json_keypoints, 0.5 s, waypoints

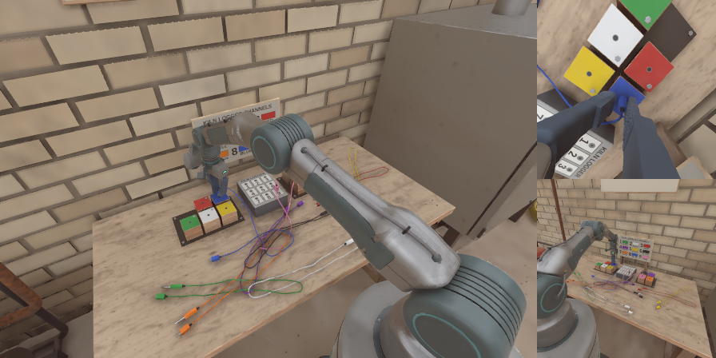R 783 117 95, 4 1 -100, 94 34 5, 19. Base. Camera 45 324 760, 66 -40 -64, -54 -84 -3
{"arm": {"points": [778.1, 115.0, 214.5, 765.2, 110.0, 93.8, 801.5, 123.0, 95.5]}, "base": [0.0, 0.0, 0.000]}

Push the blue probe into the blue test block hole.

{"arm": {"points": [769.6, 120.6, 264.5, 756.8, 115.3, 143.8, 793.0, 128.6, 145.5]}, "base": [0.3, -0.4, 0.000]}
